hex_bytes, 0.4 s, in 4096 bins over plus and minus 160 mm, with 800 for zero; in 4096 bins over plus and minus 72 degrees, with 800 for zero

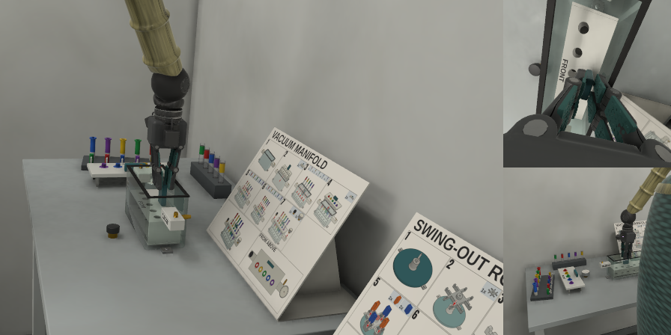R -161 451 1374, 0 100 0, 93 1 37, 15. Camera 576, 3 28 96, 99 -10 0

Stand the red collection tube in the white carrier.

88784D5B3800800800BBC
